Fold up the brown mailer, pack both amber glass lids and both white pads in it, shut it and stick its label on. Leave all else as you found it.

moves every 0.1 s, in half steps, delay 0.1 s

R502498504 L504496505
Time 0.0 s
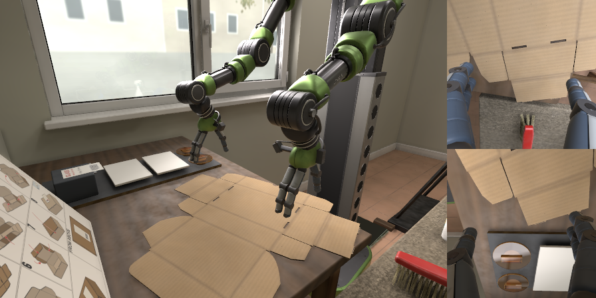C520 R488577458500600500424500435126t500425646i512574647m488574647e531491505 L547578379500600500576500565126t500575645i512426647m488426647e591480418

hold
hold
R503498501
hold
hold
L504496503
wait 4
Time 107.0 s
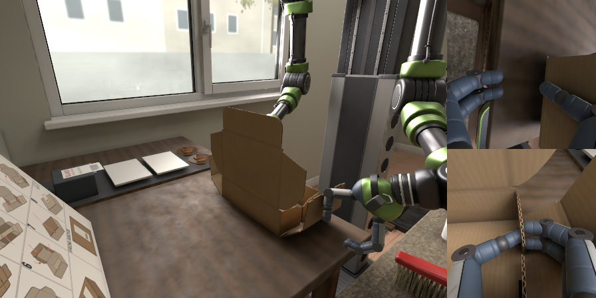C520 R508592430428550453442493581000t500494629i512508630m488508629e583522532 L557586360440579509448452571046t500532630i512469630m488469630e632524418

L459466562504500505500
L457470563504500505500
L456480566
L455486567
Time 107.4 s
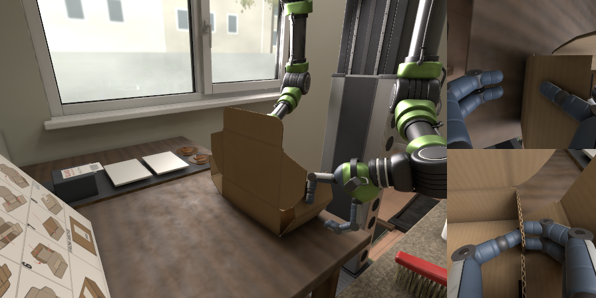C520 R508592430428550453442493581000t500494629i512508630m488508629e583522532 L550581369438578511449450570045t500532629i512469630m488469630e634524424

L455496567500500500500
L456506566496500497500t500501500
L461518557486500489500
L469530546474500484500
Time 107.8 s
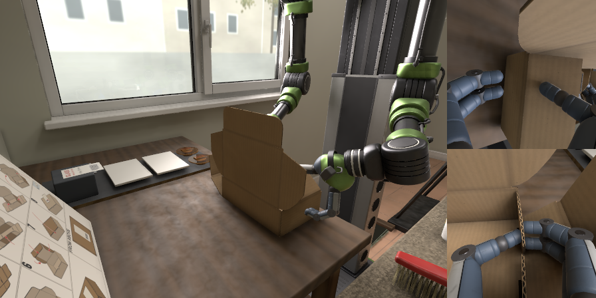C520 R508592430428550453442493581000t500494629i512508630m488508629e583522532 L543581379440579510448452571045t500531629i512469630m488469630e637524428

L480536532466500476500
L490538520464500475500
L494528510473502482500t500501501
L498516505484500490500
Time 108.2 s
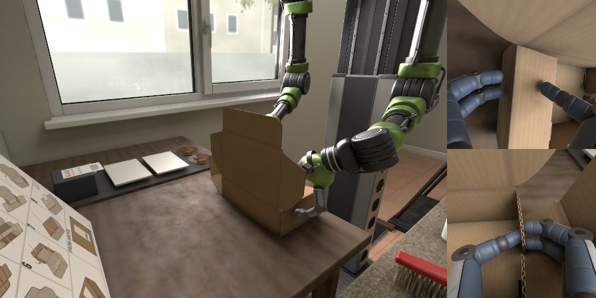C520 R508592430428550453442493581000t500494629i512508630m488508629e583522532 L540587383450587495443472577046t500533629i512469630m488469630e639524430

hold
L503502501497500499500
hold
hold
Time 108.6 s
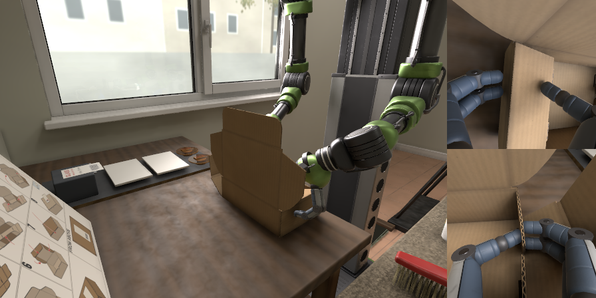C520 R508592430428550453442493581000t500494629i512508630m488508629e583522532 L540588383452587493443475578047t500533630i512469630m488469630e640524430

Rt500514491i500482484 Lt500499500
L500500500t500500501i500504500m500504500
L499506498493500499500t500500501m500505500
L500512496485500496500t500500499i500504501m500505500
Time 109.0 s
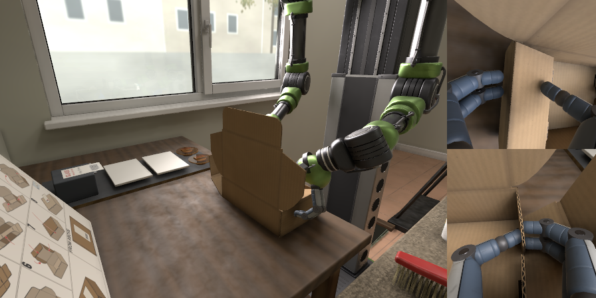C520 R508592430428550453442493581000t500494629i512508630m488508629e583522532 L540588383452587492443475578045t500534630i512472630m488472630e639524430

L499516494479500494500t500500499i500504500m500505500
L498518492479498494500i500505500m500505500
L498518492479498494500i500505500m500505500
L498518492478498495500t500500501i500505500m500499500
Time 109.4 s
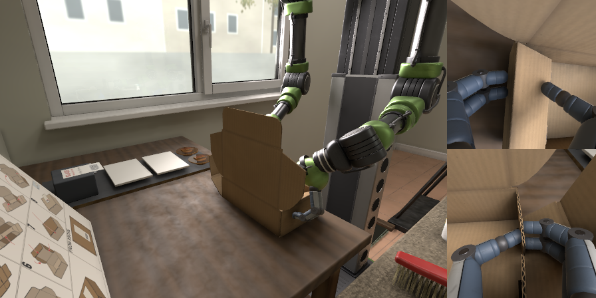C520 R508592430428550453442493581000t500494629i512508630m488508629e583522532 L540591382455587483442486580040t500534629i512477630m488477630e640524431

L501518493479500494500i500505500m500498500
L502516495480500496500i500505500
Rm500489495 L505514496482500495500t500495498i500502499m500503499
L505514496482500495500t500494498i500500499m500504499
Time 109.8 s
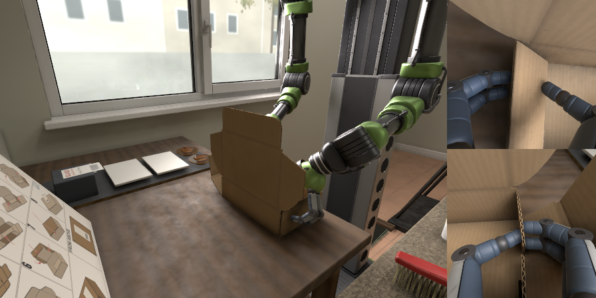C520 R508592430428550453442493581000t500494629i512508630m488508629e583522532 L540594380457586473441496581037t500533630i512481630m488476630e641524431

L505516496482500495500i500500499
L506516495483500497500i500501500m500503500
L506516495483500497500t500497500
L507514496485500496500i500502500m500502500
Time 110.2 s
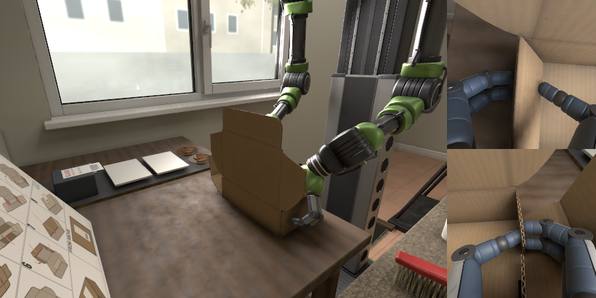C520 R507592430428550453442493581000t500494629i512508630m488508629e583522532 L541596379459584465441505581031t500529628i512482630m488480630e643524431

L505512497489500496500
hold
hold
hold
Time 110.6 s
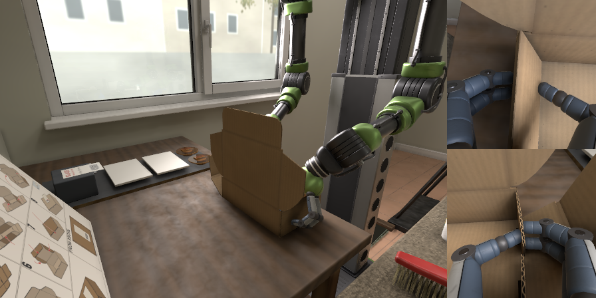C520 R507592430428550453442493581000t500494629i512508630m488508629e583522532 L541597379460583461442509581029t500529628i512483629m488481630e643524432

R502500499500500500500 L502500499500500500500
hold
hold
hold
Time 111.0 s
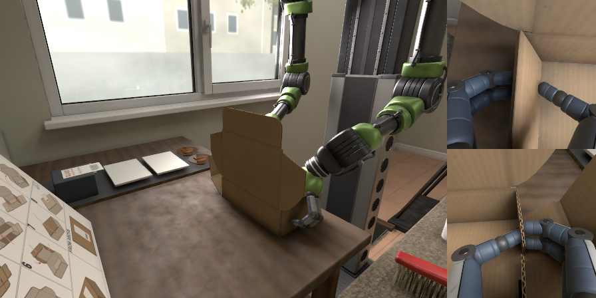C520 R508592430428551453442494581000t500494629i512508630m488508629e583523532 L541597379460583461442509581029t500529628i512483629m488481630e643524432

L502500499
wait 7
L505504496496500500500
L508508494493500499500
L507508492490500498500
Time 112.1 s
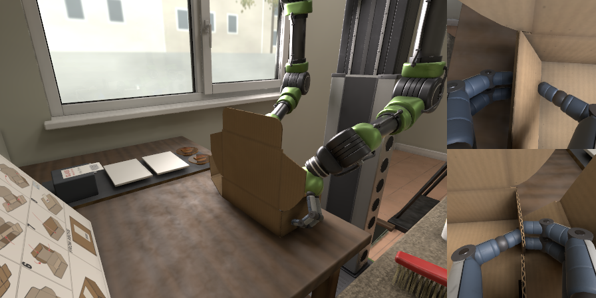C520 R508592430428551453442494581000t500494629i512508630m488508629e583523532 L541597379460582460442511580029t500529628i512483629m488481630e643524432

L507508492490500498500
L507508492490500498500t500497500m500501500
L508508494490500498500t500497499i500501499
L506508495t500496499m500502499
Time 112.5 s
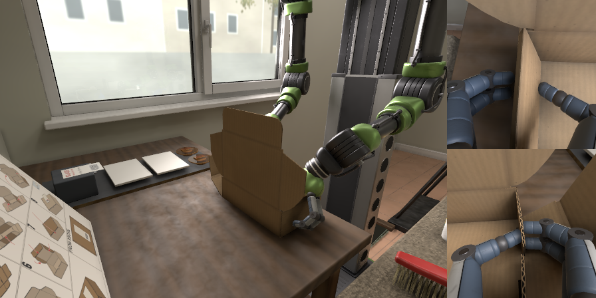C520 R508592430428551453442494581000t500494629i512508630m488508629e583523532 L542597378460580456442515580028t500528628i512483629m488482630e644524432

R501498502 L505506496494502501500t500496499i500502499
Lt500496499m500502499
L504506498497502504500t500495499
L504506498497500504500t500493499i500503500m500503500
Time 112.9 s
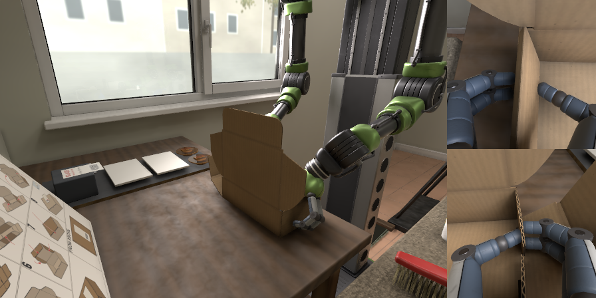C520 R508592430428551453442494581000t500494629i512508630m488508629e583523532 L542598377460579454442517580026t500527627i512485628m488484629e645524432

L505506497497500504500t500493498i500504499m500503499
L505506497t500492498i500504499m500504499
Lt500492498i500504499m500504499
Lt500491497i500504499m500504499
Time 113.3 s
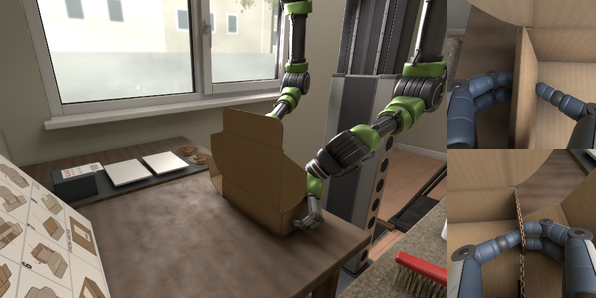C520 R508592430428551453442494581000t500494629i512507630m488508629e583523532 L542598378460579453442517579018t500524627i512489628m488488628e645524432

Lt500491497i500504499m500504499
Lt500491496i500504499m500504499
Lt500490496i500505499
Lt500490496m500503500
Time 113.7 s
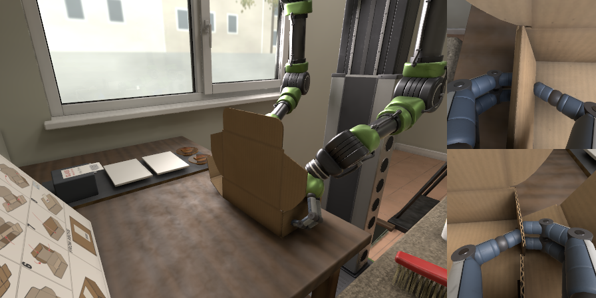C520 R508592429428551453442494581000t500494629i512507630m488508629e583523532 L542598378460579453442518579013t500522627i512491628m488492627e645524432

Lt500489496i500506498m500503500
Lt500488495i500507497m500504499
Lt500488494
Lt500487494i500508497m500505498
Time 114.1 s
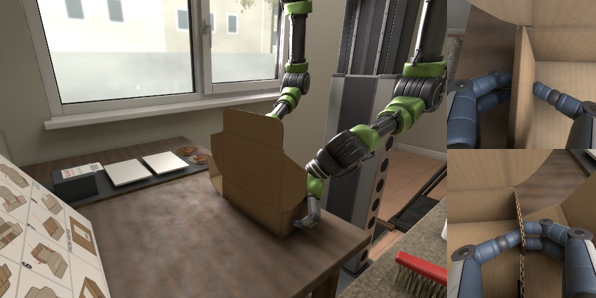C520 R508592429428551453442494581000t500494629i512507630m488508629e583523532 L542598377460579453442518579011t500520627i512492628m488493627e645524432

hold
Lt500486493i500509496m500505498
Li500510495m500506497
Lt500485492
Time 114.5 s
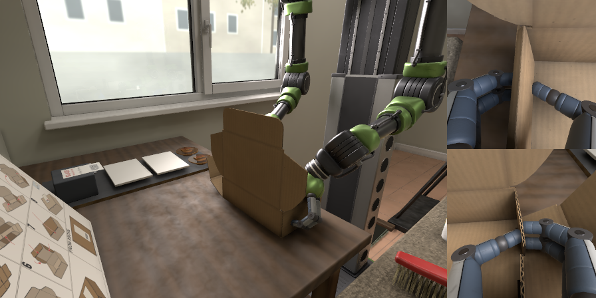C520 R508592429428551453442494581000t500494629i512507630m488508629e583523532 L542598377460579453441518579009t500520628i512492628m488494627e645524432

Li500511495m500507497
hold
Lt500484491
Lt500483490i500512494m500508496
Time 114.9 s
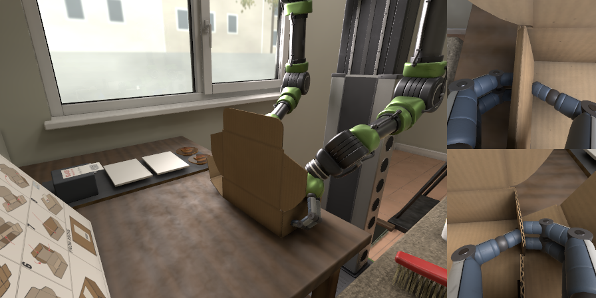C520 R508592430428551453442494581000t500494629i512507630m488508629e583523532 L542598377460579453441518579009t500519628i512492628m488494627e645524432

hold
hold
L504504498497504508500t500482489i500513493m500509495
L504504498494504510500
L504504498493504512500
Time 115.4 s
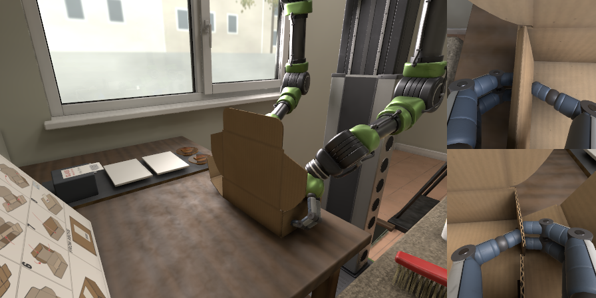C520 R508592430428551453442494581000t500494629i512507630m488508629e583522532 L542598377460578452441518579008t500519628i512492628m488494627e645524433

L504506498492506515500
L504508498491506518500
L502510499489508519500
L502512499488508521500
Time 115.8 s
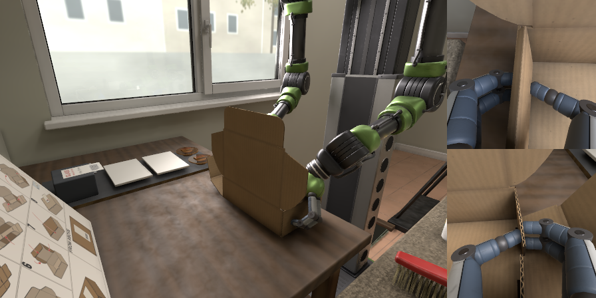C520 R508591430428551453442494581000t500494629i512507630m488508629e583522532 L542597377458575450440519578006t500517627i512493629m488494627e646523433

L502514499489510523500t500484490i500514493m500510495
hold
hold
L508524498503502516500
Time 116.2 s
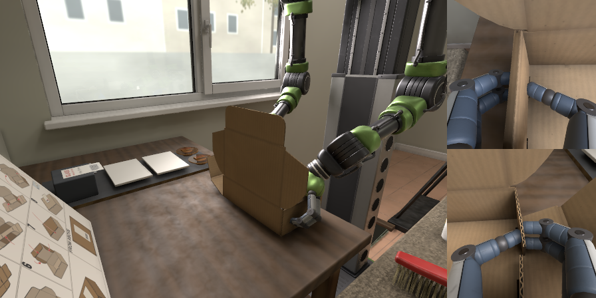C520 R508591430428551453442494581000t500494629i512507629m488508629e583522532 L541596377452569446443522579003t500513626i512491631m488494629e648523434

hold
hold
R496504495
Lt500489493
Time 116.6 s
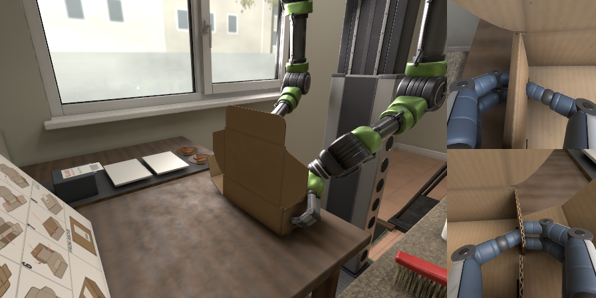C520 R508591430428551453442494581000t500494629i512507629m488508629e583522532 L541596378451568446443522579003t500512626i512490632m488493629e648523434

L512528497504500513500t500491494i500515491m500510494
L512530497502500517500t500492495i500514492m500509495
L513532496501502520500t500493496i500513492m500508495
L515536495501502520500t500494496
L518538496502500517500i500513492m500508495
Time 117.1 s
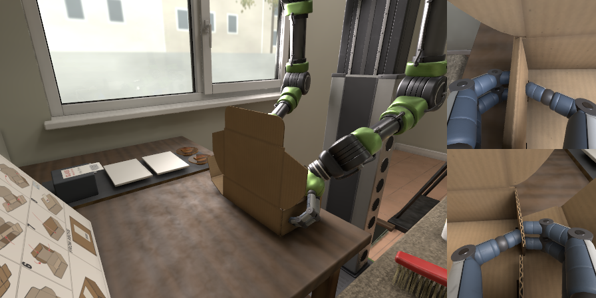C520 R508591430428551453442494581000t500494629i512507629m488508629e583522532 L540595377447564445443522579003t500511625i512489633m488492630e648523434

Lt500495497i500513492
Ri500483484m500490496
Lt500496498
hold
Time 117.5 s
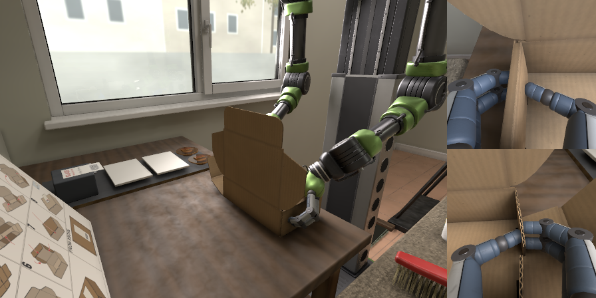C520 R508591430428551453442494581000t500494629i512507629m488508629e583522532 L540595377445561443442522579004t500511625i512489633m488492630e649523434

Li500513492m500508496
L523540498511500504500
L523536498516498497500
L522532500522496489500
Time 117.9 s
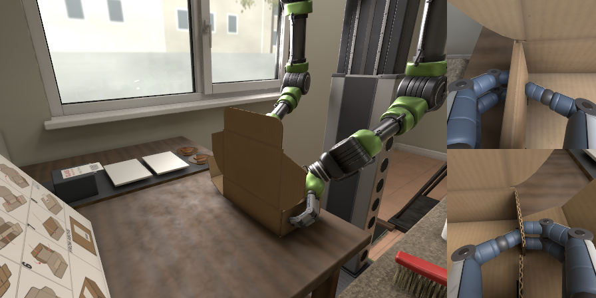C520 R508592430428551453442494581000t500494629i512507629m488508629e583522532 L540595377446562443442522579004t500511625i512489633m488492630e648523434

L521528501526496485500
L517522503530496483500
L511514504521502488500
hold
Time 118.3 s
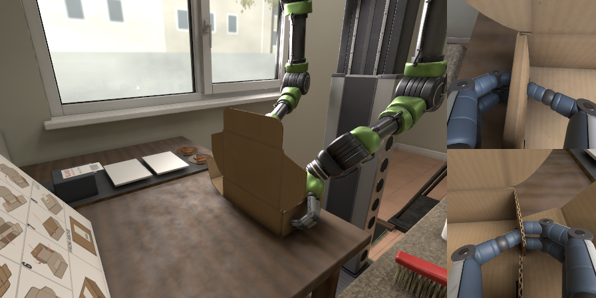C520 R508592430428551453442494581000t500494629i512507629m488508629e583522532 L541597377456574450441518578003t500513625i512491630m488493629e646524433

L509510505504504498500
hold
hold
hold
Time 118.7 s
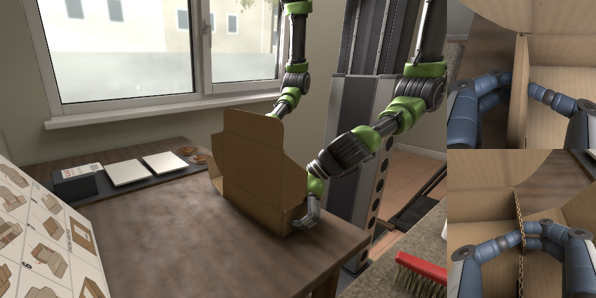C520 R508592430428551453442494581000t500494629i512507629m488508629e583522532 L542597377456575451442518579004t500513626i512492630m488494629e646524433

Rt500507496i500490493m500494498 L508510503
R499496498t500499500i500499500m500499500
Rt500499500i500501500m500501500 Li500509495
R499494498t500498500i500503500m500503500
Rt500497500i500504499m500504500
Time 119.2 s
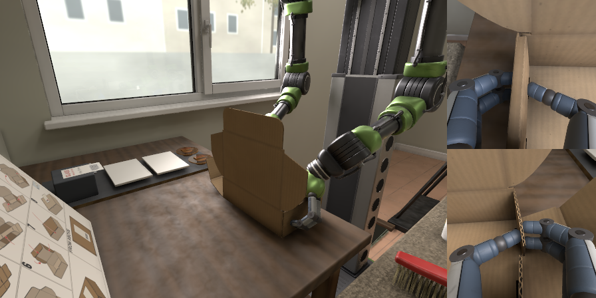C520 R508591430428551453442493581000t500492629i512509630m488509630e583522532 L542597377456575451442518579004t500513626i512491630m488494629e646524433

R500490500t500491499i500508499m500508500
R503474501t500482500i500515500m500516501
R505454502t500480500i500519501m500519501
R508440503501500497500i500514501m500513501
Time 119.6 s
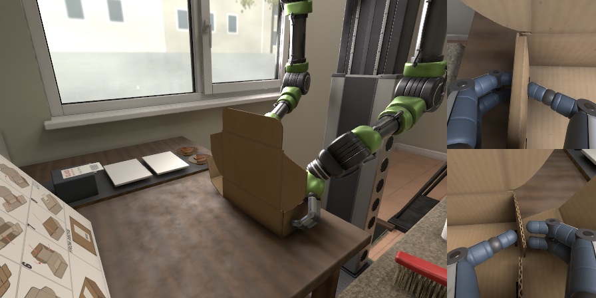C520 R507589430428551453442494581025t500478629i512520630m488521630e584522533 L542597377456575451442517579004t500513626i512491630m488494629e646524433

R510434502503500492500t500493500m500507500
R511434499508498480500
R513440498514498469500
R514448497517498463500
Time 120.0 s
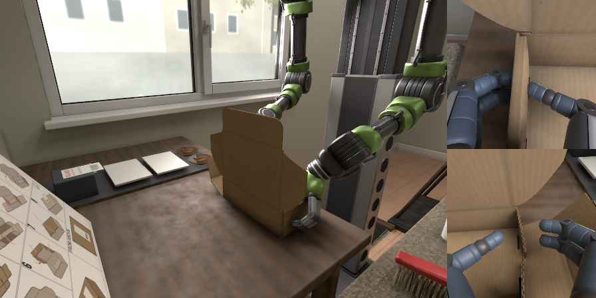C520 R509579430432556453441496581046t500468629i512531631m488531631e586521536 L542597377456575451442517579004t500513626i512491630m488494629e646524433

R514454497520500459500
R514458497521500456500
R513460496521500456500
R515460495521500456500
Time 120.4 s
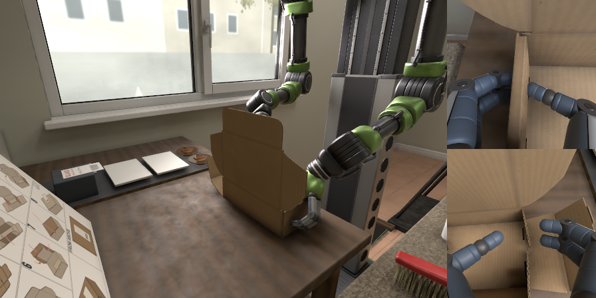C520 R512572429447574460440501580046t500468629i512531631m488531631e584522532 L542597377456575451442517579004t500513626i512492630m488494629e646524433

R515462495521498456500
R513460498520498455500 Lt500493497i500509496m500506496
R506460504518498455500
R487464524516498459500
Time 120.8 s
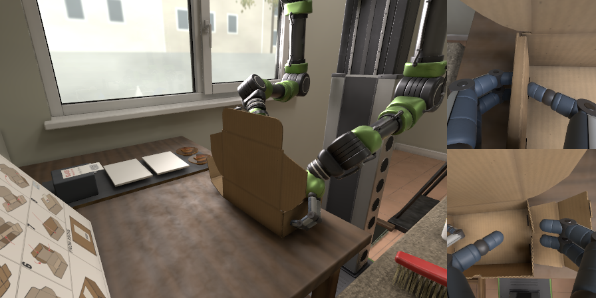C520 R514566429467589468440506580046t500468629i512531631m488531631e578524524 L542597377456575451442517579004t500513626i512491630m488494629e646524433

R467472547511498463500
R444484572503500474500
R427494591497500486500
R416500601493502495500
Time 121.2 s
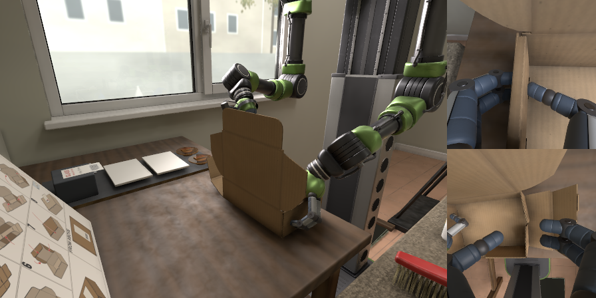C520 R509562437485595473442514580046t500468629i512531631m488531631e574524518 L542597377456575451442517579004t500513626i512491630m488494629e646524433

R413504605490502498500
R412510603488502499500
R414518597484502499500
R426540576476504496500
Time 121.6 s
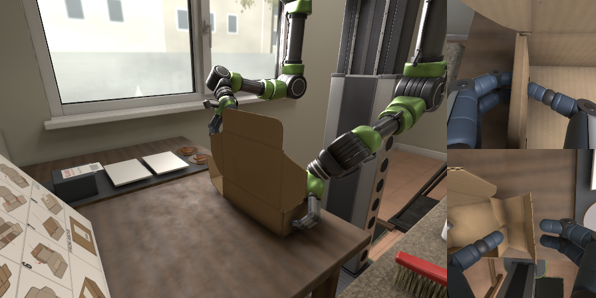C520 R495563453487593467443520579046t500468629i512531631m488531631e571524517 L542597377456575451442517579004t500513626i512491630m488494629e646524433

R445564551466506494500
R460580528460506491500
R472584516460508491500
R481562507470506493500
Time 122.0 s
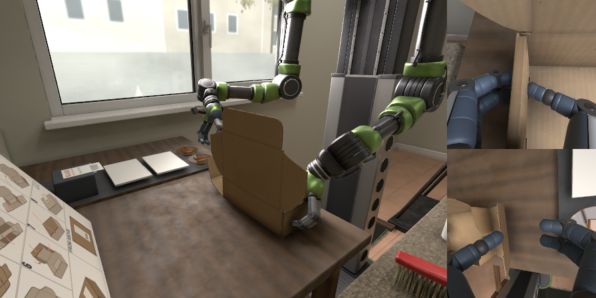C520 R485573461490586450446537575046t500468629i512531631m488531631e565524516 L542597377456575451442517579004t500513626i512491630m488494629e646524433

hold
hold
hold
hold
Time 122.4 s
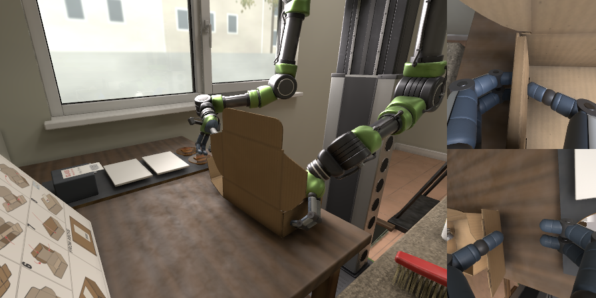C520 R483579461491581442448546572046t500468629i512531631m488531631e563524516 L542597377456575451442517579004t500513626i512491630m488494629e646524433

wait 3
R504498498
Lt500493496i500508497
hold
hold
R515518486
R526536472499500503500
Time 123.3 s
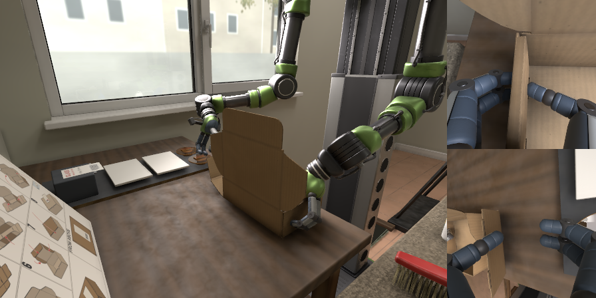C520 R484579461491581442448546572046t500468629i512531631m488531631e564524516 L542597377456575451442518579004t500513625i512491631m488494629e646524433

R535550458
R539550452497500504500
R542526449
R545502447496500500500
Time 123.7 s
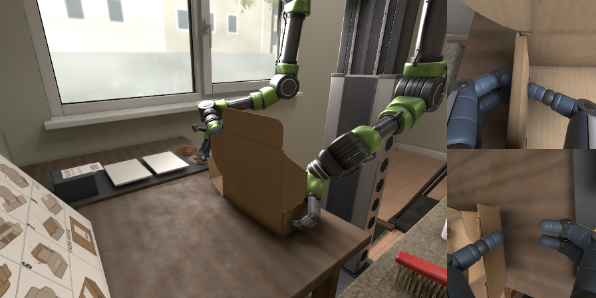C520 R488587455490580441448546572046t500468629i512531631m488531631e566524516 L542597377456575451442518579004t500513625i512491631m488494629e646524433

R546478444495500498500
R545466442492500497500
R546464440
R547468437494500496500
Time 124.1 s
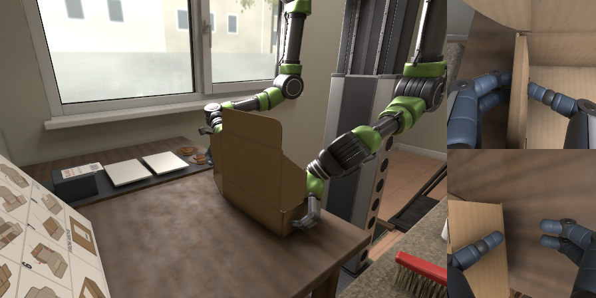C520 R495584446491579439448548571046t500468629i512531631m488531631e571524517 L542597377456575451442518579004t500513625i512491631m488494629e646524433

R551476435
R553484434
R553494434t500499501
R551504435504498505500
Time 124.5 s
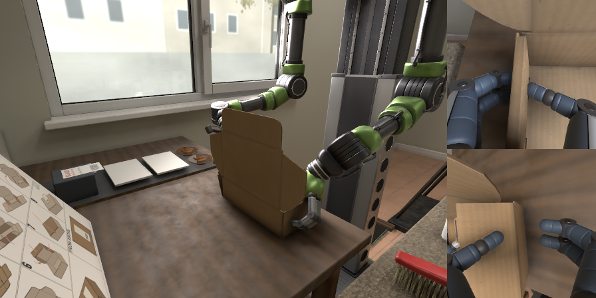C520 R503580435492578438449550570046t500468629i512531631m488531631e575524518 L542597377456575451442518579004t500513625i512491631m488494629e646524433

R545518442514498511500
R537530453525500519500
R526538467532500524500
R517538481533500526500
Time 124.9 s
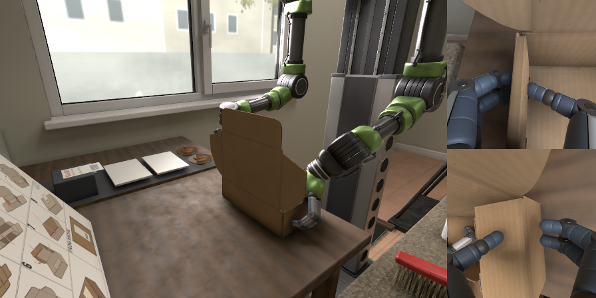C520 R510583427487582445446541574046t500468630i512531631m488531631e575524519 L542597377456575451442518579004t500513625i512491631m488494629e646524433

R509528491526500521500t500499500
Rt500499500
hold
hold
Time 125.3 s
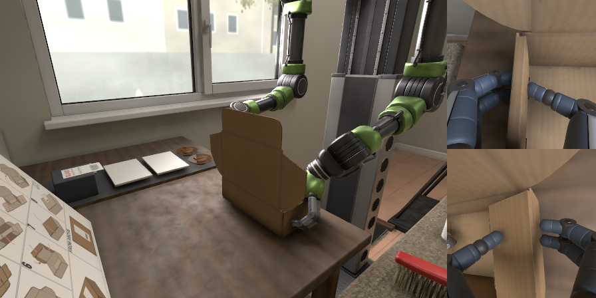C520 R511588425478587456442525578047t500467630i512531631m488531631e575524520 L542597377456575451442518579004t500513625i512491631m488494629e646524433

hold
hold
R498506501504500507500i500495500m500495500
R496512500508500512500
R494518501511502517500i500495500m500495500
